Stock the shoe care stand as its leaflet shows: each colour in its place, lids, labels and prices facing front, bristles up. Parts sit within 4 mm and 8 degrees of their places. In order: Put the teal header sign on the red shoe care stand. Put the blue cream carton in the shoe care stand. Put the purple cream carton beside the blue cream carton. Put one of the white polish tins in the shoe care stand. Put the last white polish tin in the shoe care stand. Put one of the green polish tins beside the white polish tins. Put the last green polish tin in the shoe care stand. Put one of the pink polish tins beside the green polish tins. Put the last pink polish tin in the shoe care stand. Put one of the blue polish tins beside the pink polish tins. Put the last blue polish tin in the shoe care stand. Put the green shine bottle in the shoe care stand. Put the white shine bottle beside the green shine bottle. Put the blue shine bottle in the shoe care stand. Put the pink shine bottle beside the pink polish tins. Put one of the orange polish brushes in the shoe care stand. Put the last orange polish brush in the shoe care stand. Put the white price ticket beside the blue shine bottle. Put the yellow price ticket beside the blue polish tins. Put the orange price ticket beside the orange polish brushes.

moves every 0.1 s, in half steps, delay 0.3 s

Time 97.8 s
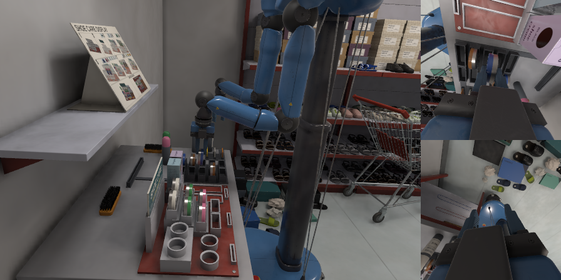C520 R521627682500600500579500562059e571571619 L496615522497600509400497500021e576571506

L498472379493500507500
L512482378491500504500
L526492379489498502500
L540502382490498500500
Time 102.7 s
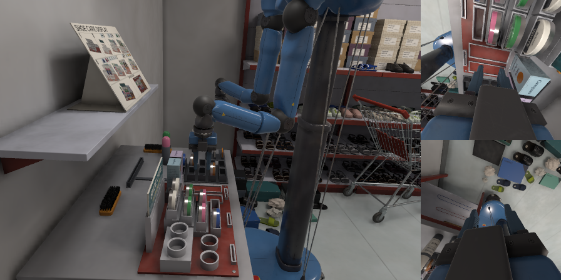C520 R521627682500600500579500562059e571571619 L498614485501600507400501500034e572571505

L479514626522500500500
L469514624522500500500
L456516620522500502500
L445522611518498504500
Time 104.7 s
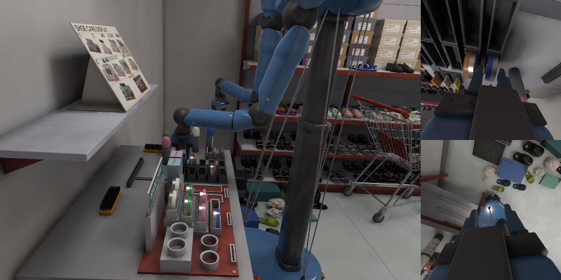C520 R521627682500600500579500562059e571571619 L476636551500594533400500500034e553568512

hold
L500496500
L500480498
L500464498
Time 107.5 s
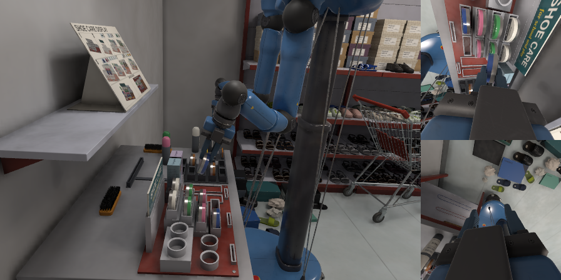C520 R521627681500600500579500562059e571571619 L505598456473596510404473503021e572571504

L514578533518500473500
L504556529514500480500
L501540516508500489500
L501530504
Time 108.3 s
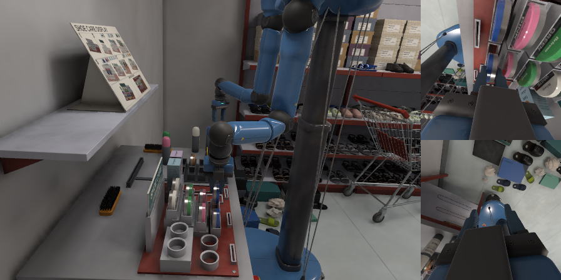C520 R521627681500600500579500562059e571571619 L512625462500597525400500500021e570571502

L500504500
L500508500
L500514500
L500522500
L500526500
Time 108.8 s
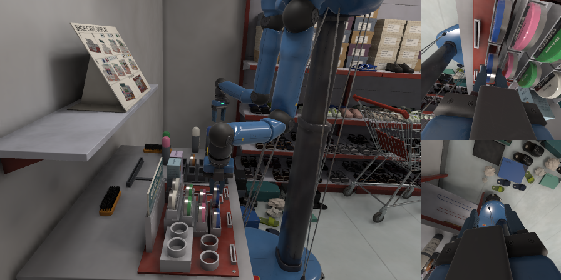C520 R521627682500600500579500562059e571571619 L512625462500597525400500500021e570571502

L500528500
L500526500
L502522500
L502512500
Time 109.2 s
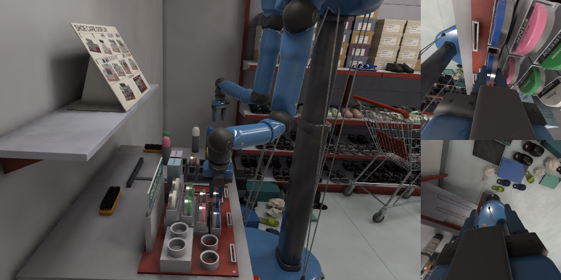C520 R521627681500600500579500562059e571571619 L512631462500597525400500500021e570571502

hold
hold
L500500500500500500510
hold
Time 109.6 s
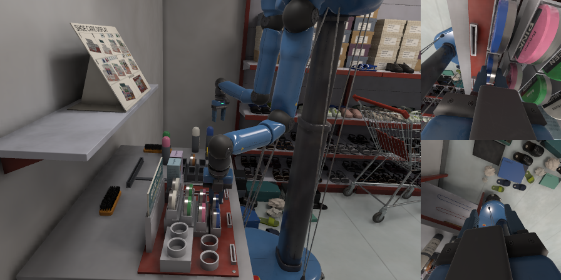C520 R521627681500600500579500562059e571571619 L512635462500597525400500500021e570571502

hold
hold
L500500500
hold
L500486500
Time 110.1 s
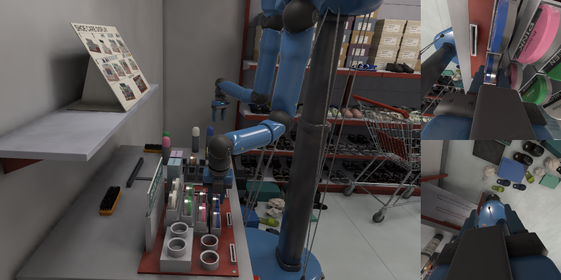C520 R521627682500600500579500562059e571571619 L512635462500597525400500500031e570571502

L500462500
L495438503498500502500
L484420511495500507500
L464414525493500513531
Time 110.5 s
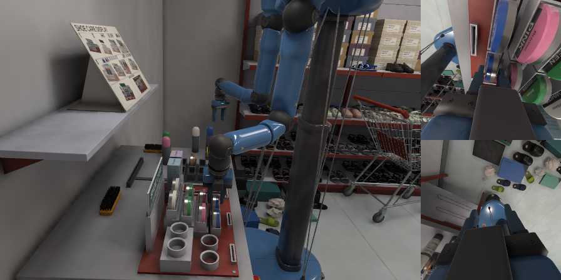C520 R521627681500600500579500562059e571571619 L512633462500597525400500500031e570571502

L444420544491500516500
L428432563493500517500
L421448578497500516500
L423460589501500515500
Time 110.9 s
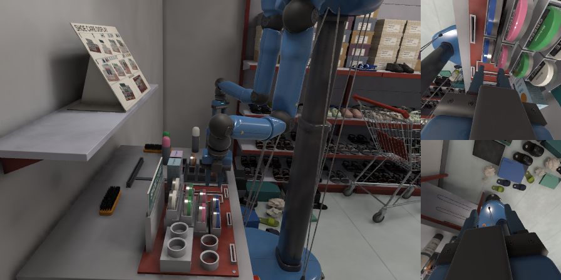C520 R521627681500600500579500562059e571571619 L508617464494598521400494500031e571571504

L428468596504502511500
L435474601505502505500
L442480607506500501500
L449486612507500497500
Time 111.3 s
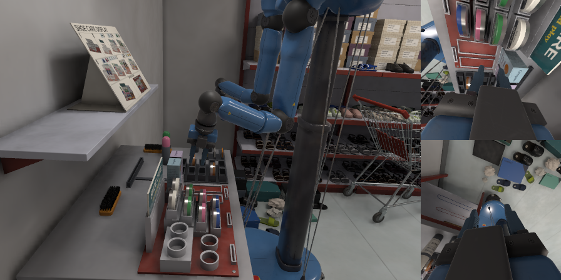C520 R521627682500600500579500562059e571571619 L492605481483597517401483500031e570571504

L452490615507500495500
L458494616505500493500
L464496617504500493500
L466500618504500493500
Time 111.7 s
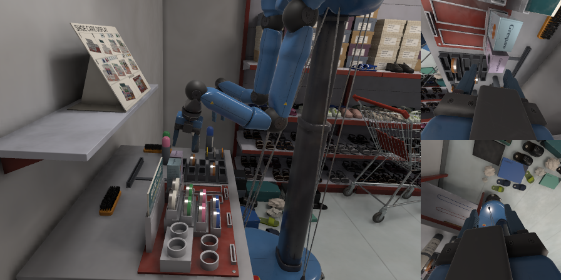C520 R521627681500600500579500562059e571571619 L479600504483596520402482501062e563571504

L468504618502500490500
L470508618500500490500
L468512618500500492500
L467516616500500492500
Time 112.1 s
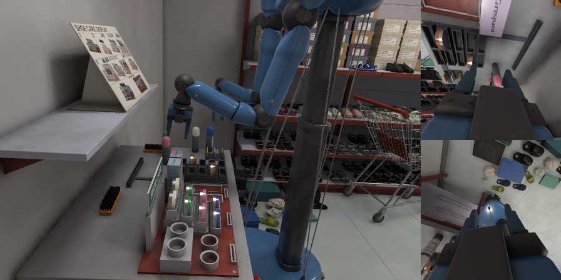C520 R521627681500600500579500562059e571571619 L469600533489597523401489500062e549568511

L465518615500500492500
L461522611499500494500
L458526608497500495500
L461524592
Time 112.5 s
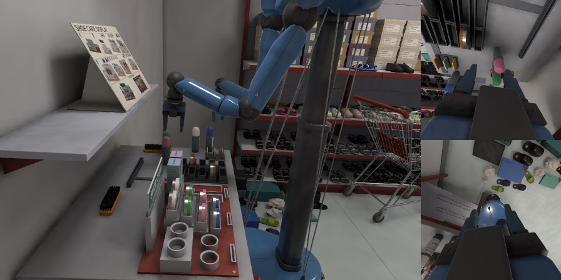C520 R521627681500600500579500562059e571571619 L463602556495598522400495500062e540564518

L466518569500500500500
L477512542
L491506516500500500500
hold
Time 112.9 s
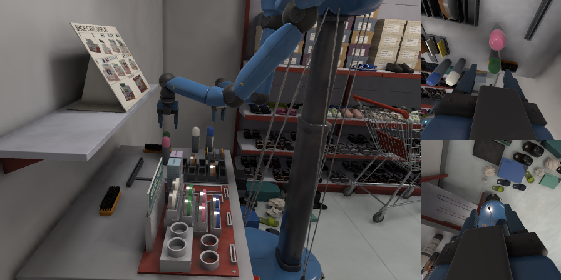C520 R521627682500600500579500562059e571571619 L455608579500598520400500500062e526553531

hold
hold
L500518498
L500538498
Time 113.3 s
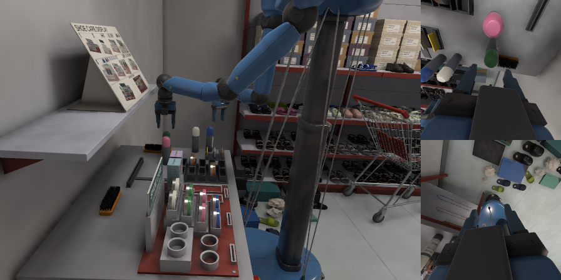C520 R521627681500600500579500562059e571571619 L452609584500598519400500500062e522549535

L500552498
L500556498
L500556498
L500552500
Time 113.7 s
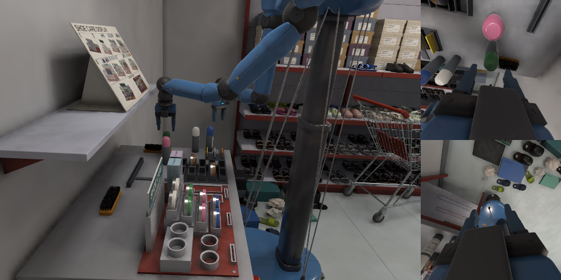C520 R521627682500600500579500562059e571571619 L452614584500598520400500500062e522549534

L500542500
L500528500502500500471
L502514500
L500504500
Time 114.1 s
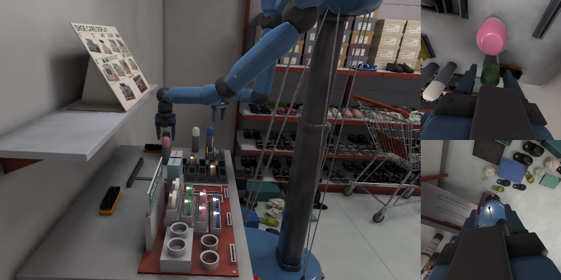C520 R521627681500600500579500562059e571571619 L452626583500598520400500500062e520547536

hold
hold
hold
L502496500
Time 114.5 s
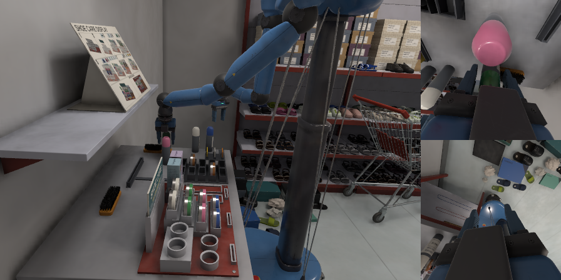C520 R521627682500600500579500562059e571571619 L452630584500598520400500500044e518545536

L502484500498500500492
L500468500500502500500
L504448499502506502500
L511428496501512504500
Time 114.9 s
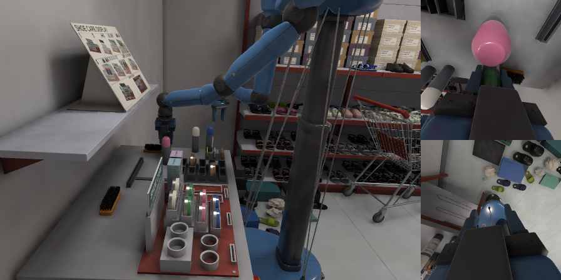C520 R521627682500600500579500562059e571571619 L452630583500598520400500500040e519546536

L524414493503520507500
L537408487506526509500
L553412478507532514500
L567420471507536518500
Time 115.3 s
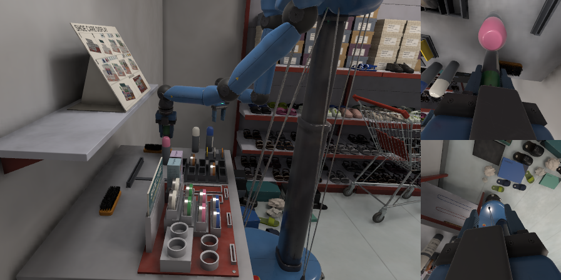C520 R521627682500600500579500562059e571571619 L453619583499598521400498505040e523550534

L580434459506542522500
L586446448505546524500
L585460433501548525500
L581470422499552526500
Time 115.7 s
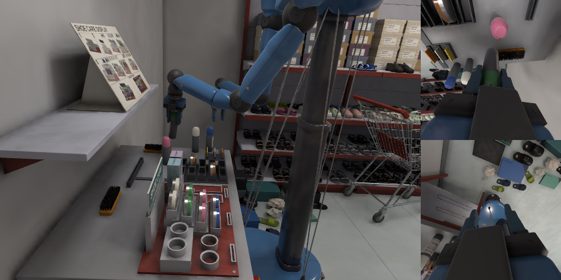C520 R521627682500600500579500562059e571571619 L466598578493596527406484531040e541563524

L573480413493554527500
L562488402486552528500
L550494394480550527500
L541498388474548525500
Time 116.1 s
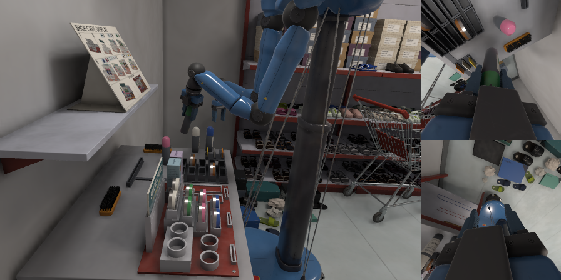C520 R521627682500600500579500562059e571571619 L482590565485594532426468559040e556569515

L530502382469546524500
L521502378464544519500
L511502374458542514500
L503502372455540509500
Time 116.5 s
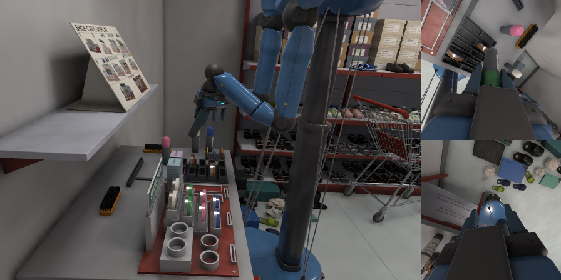C520 R521627681500600500579500562059e571571619 L495588538476594524466468588040e579571505

L499504371455538501500
L493502370456536497500
L489500371459536492500
L489500371462534486500
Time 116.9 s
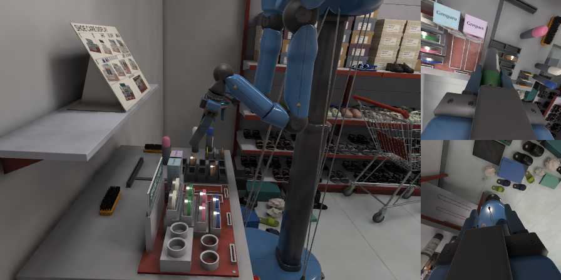C520 R521627681500600500579500562059e571571619 L498588514472596507495491599040e584571506

L487500373465534483500
L484500374469536482500
L482500376476536479500
L482500376480534476500
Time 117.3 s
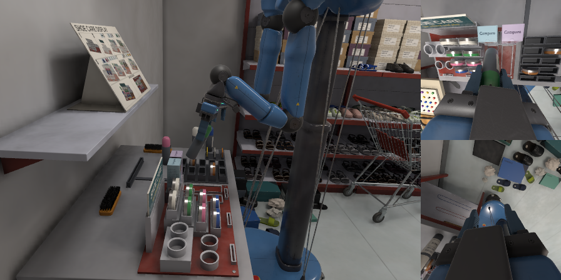C520 R521627682500600500579500562059e571571619 L496588486476596485522520595040e579571507

L482500378484534476500
L480502378488536477500
L481504380493536476500
L481506380496538477500
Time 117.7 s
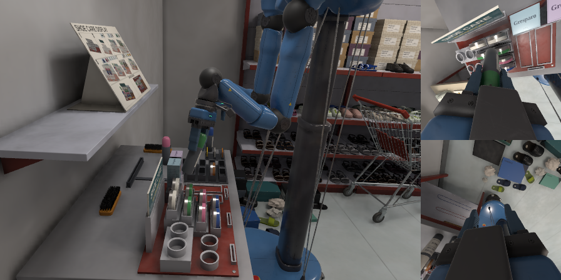C520 R521627682500600500579500562059e571571619 L492588456487595472554530579040e562570500

L481512380500538478500
L483520382505538476500
L483532391508540479500
L485546401510542482500
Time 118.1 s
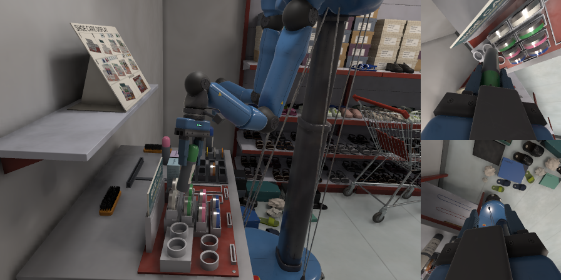C520 R521627681500600500579500562059e571571619 L489589433495596471575523562040e552567491

L491560425509536485500
L497570454508528491500
L498562477503516496500
L500544492500506498500
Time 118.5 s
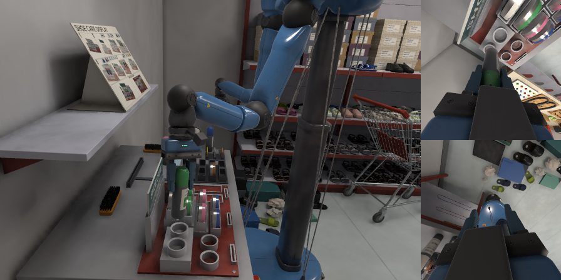C520 R521627681500600500579500562059e571571619 L485598407504598479594504534040e539557473

L500524500
hold
hold
L500500498
